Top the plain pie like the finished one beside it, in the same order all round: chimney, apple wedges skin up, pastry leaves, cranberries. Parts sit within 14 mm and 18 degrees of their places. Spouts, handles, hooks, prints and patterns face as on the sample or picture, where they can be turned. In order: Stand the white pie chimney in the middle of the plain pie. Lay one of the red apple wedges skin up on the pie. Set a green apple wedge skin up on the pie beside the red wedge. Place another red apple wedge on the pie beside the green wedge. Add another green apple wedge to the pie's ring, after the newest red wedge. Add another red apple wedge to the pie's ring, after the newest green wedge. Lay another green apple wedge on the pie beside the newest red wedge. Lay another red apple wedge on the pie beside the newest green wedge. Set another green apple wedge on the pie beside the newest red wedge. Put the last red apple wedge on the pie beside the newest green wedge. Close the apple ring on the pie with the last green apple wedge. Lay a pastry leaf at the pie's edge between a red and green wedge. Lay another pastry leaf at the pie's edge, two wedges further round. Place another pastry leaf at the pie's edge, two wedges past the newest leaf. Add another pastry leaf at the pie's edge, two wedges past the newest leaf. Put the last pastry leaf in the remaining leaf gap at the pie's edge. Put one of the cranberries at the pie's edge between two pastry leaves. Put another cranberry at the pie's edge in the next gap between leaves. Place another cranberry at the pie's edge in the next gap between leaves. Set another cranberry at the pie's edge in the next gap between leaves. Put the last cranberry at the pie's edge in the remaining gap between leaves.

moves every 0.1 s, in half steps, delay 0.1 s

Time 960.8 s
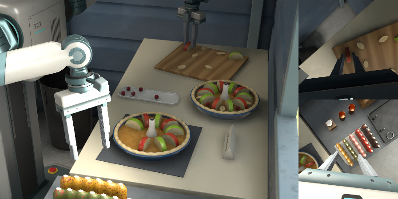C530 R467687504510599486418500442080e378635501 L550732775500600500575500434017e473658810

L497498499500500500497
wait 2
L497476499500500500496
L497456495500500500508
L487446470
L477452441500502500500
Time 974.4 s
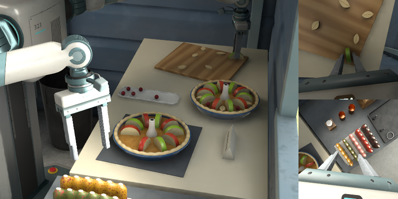C530 R467687503510599486418500442080e377635501 L601732749500600501500499600033e518655768

L497498499500500500497
hold
hold
L497476499500500500496
L495456496500502500508e499474496
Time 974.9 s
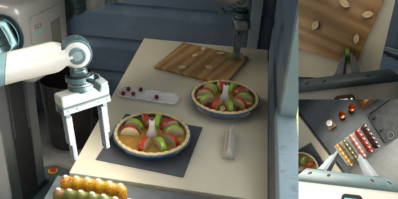C530 R467687503510599486418500442080e377635501 L601732749500600500500500600015e518655768

L483442475500510500500e497466502
L466442448500520500500e491468511
L448448419500530500500
L434458402500534500500
L429464391499536503500
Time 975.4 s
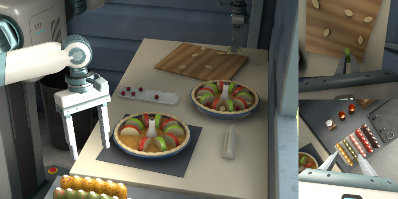C530 R467687504510599486418500442080e377635501 L595721740501600501513499599016e516649771

L427468387499536503500
L426470386499538503500
L425470384498540501500
L425470384498540501500
L426470386498542501500e520482465
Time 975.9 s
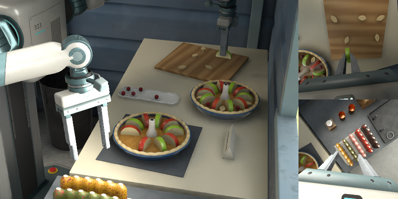C530 R467687503510599486418500442080e377635501 L580715715501600501540499592016e515646771

L426472386499542503500e521478459
L427476383498544501500e524478453
L425482384498544501500
L425488384498544501500
L425492384499544503500
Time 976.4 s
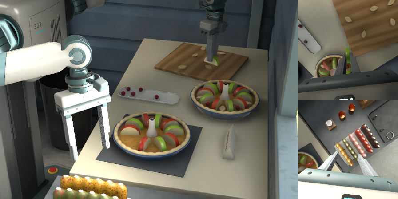C530 R467687503510599486418500442080e377635501 L566710692501600501565499576016e519641764

L426496386499544503500
L425496384498546501500e530490420
L425498384498546501500e529488413
L425498384498546501500e527488407
L426498386498546501500e524488402
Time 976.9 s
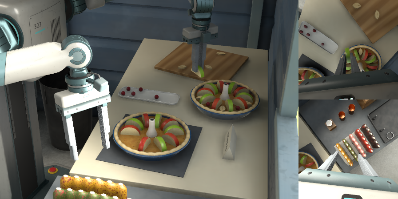C530 R467687503510599486418500442080e377635501 L548709664500600501588500547016e525639748

L426498386498546501500e522494399
L426496386500546500500e518494394
L426496386500546500500e515498389
L426498386498546501500e510498385
L426498386498544501500
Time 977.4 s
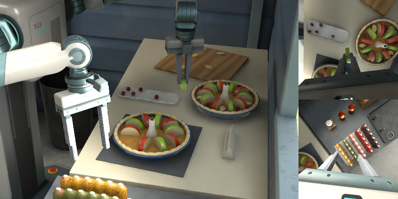C530 R467687503510599486418500442080e377635501 L532709639500600501599500513016e530637726

L426498386498544501500
L426498386497544499500
L426498386497544499500
L427498387497542499500
L426498386500542500500
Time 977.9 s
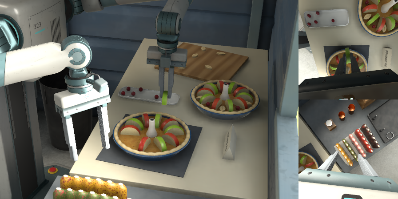C530 R467687503510599486418500442080e377635501 L518709616500600501599500483016e529636700

L427498387500542500500e467502378
L426500386498540501500
L428502389497538499500
L430508395497538499500
L441522412497538499500
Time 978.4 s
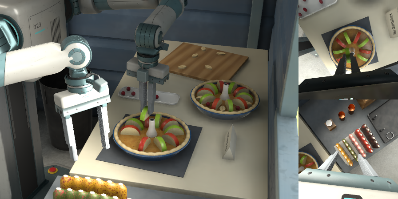C530 R467687503510599486418500442080e377635501 L501709588500600501587501452016e522637673

L456536433498536501500
L473542460498534501500
L485538481498530501500
L493524493497522499500
hold
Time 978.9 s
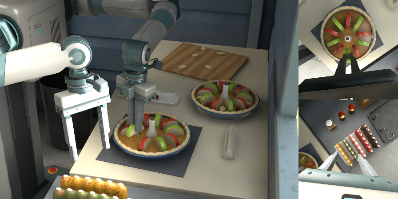C530 R467687503510599486418500442080e378635501 L493717576499600501572501431016e515643658

hold
hold
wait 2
L501498504
L502498506
hold
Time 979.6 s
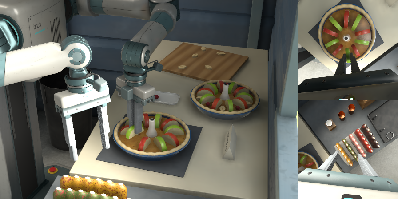C530 R467687503510599486418500442080e377635501 L493718576500600500570500428016e515644658

hold
hold
L494516506
L493534507
L493542507
L496538505
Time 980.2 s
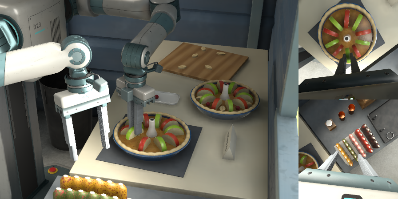C530 R467687503510599486418500442080e377635501 L493721576500600500570500429016e516646658

L498526504
L499514503
L499504503
L499500503500500500510
L499500503500500500507
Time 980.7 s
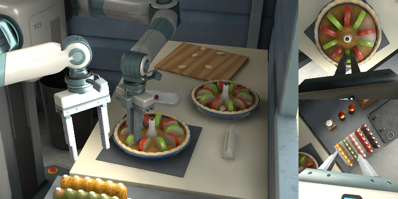C530 R467687503510599486418500442080e377635501 L493726577500600500570500428016e516649658

hold
hold
hold
hold
L499484503
L499472503
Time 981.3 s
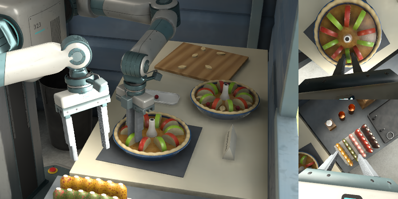C530 R467687503510599486418500442080e377635501 L493727577500600500570500428023e516649658

L499458503
L499450506
L507442524
L516438549
L527448583
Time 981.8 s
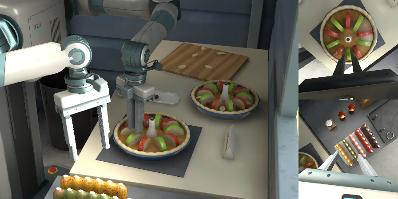C530 R467687503510599486418500442080e377635501 L494717579500600500570500428023e517644660

L536464611500498500510
L542484628e546482616
L544498631
L543506633503498501500
L543510633
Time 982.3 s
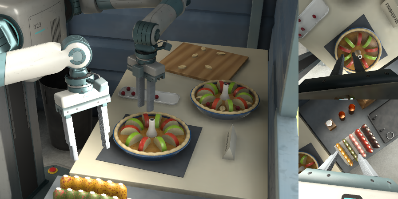C530 R467687503510599486418500442080e377635501 L502712603500600499571499429033e526639682

L546510633503496501500
L546512633
L546512633500496500500
L543512633500496500500e503512635
L543512633e496512638
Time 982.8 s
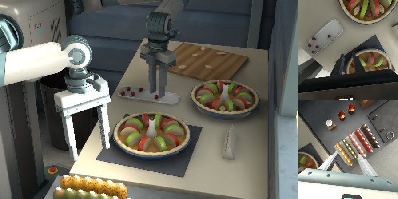C530 R467687503510599486418500442080e377635501 L511714628500600500572500431033e531641711

L543512633503496501500e488512633
L543512633503494501500e481516633
L544512631e473516629
L544512631500496500500e464514630
L544512631500496500500
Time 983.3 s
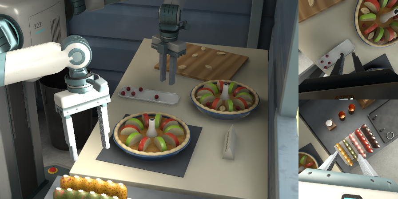C530 R467687503510599486418500442080e377635501 L522718659500600500574500433033e528644741

L543510633500494500500
L543510633
L544512631502496499500
L544512631502496499500
L544512631502494499500e435512597
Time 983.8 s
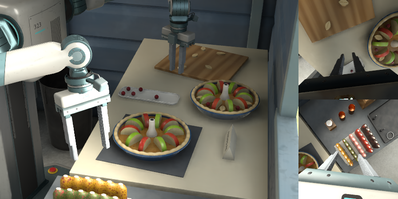C530 R467687503510599486418500442080e377635501 L532720688500600500577500436033e517648769

L544512631
L544510631502496499500
L544512631
L543512630502496499500
L543512630
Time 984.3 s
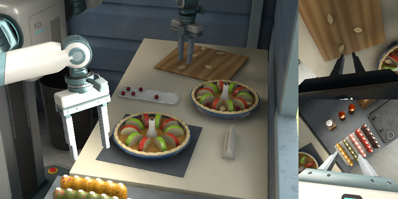C530 R467687503510599486418500442080e377635501 L542723716500600500578500438033e502652789

L543510630502496499500
L541510626
L537510613
L530510595500498500500
L523510571
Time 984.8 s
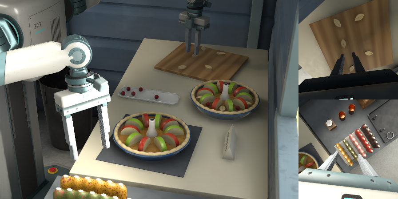C530 R467687504510599486418500442080e377635501 L551726743500600500580500440033e489655800

L516510549
L508506526
hold
L499498503502500499500
hold
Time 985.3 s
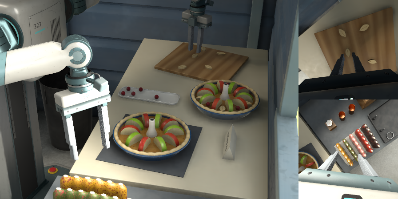C530 R467687504510599486418500442080e377635501 L554728751500600500580500440033e486656803

hold
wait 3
L496498498
L497498495
hold
hold
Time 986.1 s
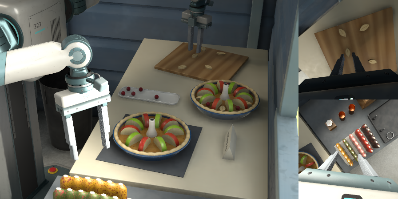C530 R467687504510599486418500442080e378635501 L554728751500600500580500440033e486656803

hold
hold
L497512502
L496526505
L496532505500498500500
L497528502500498500497
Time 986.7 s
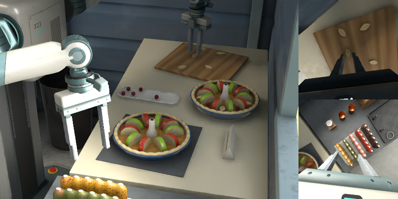C530 R467687503510599486418500442080e377635501 L553731751500600500580500440033e486656803

L498520501
L499512498500500500497
hold
L497500499500500500497
L498498501
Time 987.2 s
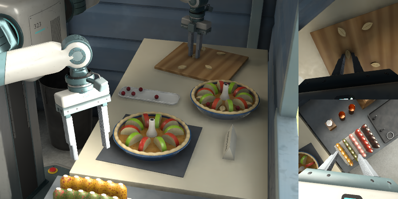C530 R467687503510599486418500442080e377635501 L553734751499600500581501441024e486657802

L498498501499500498497
hold
L497498499500500500497
hold
hold
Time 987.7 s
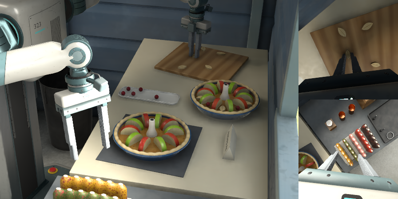C530 R467687504510599486418500442080e377635501 L553734751500600500581500441020e486657803

L498476501500500500497
L498456497
L490446471
Re503500501 L483450439e524484482
L474462404502498499500
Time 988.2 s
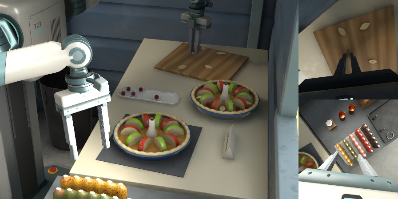C530 R467687504510599486418500442080e378635501 L553728749500600500581500441018e486656802

L471470385500496500500
L467480371500494500500
L464484367500492500500
L464486367500490500500
L464486367498490501500e571480426
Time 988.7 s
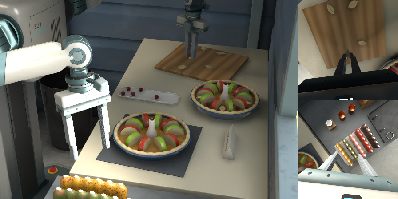C530 R467687503510599486418500442080e377635501 L547723723500600501583500444018e497653794

L464486367498488501500
L464486367498488501500
L464486367498486501500
L464488367498486501500
L464488367500484500500e565480392
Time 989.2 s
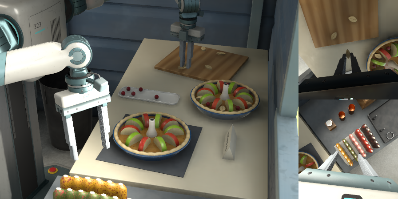C530 R467687503510599486418500442080e377635501 L539720694500600501588501452018e512649776

L464486367499484498500e559476386
L464484367499484498500
L465486369497484499500
L465486369498482501500
L465488369498482501500
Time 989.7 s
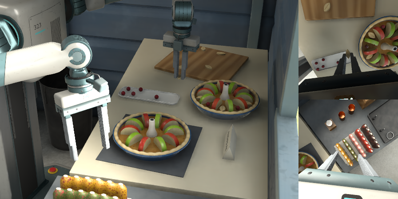C530 R467687503510599486418500442080e377635501 L532718665500600501593500463018e525645752

L465486369498482501500e529486363
L465486369499482498500e521484366
L465486369499482498500e514484366
L464488370499482498500e507490366
L465488369497484499500e498490364
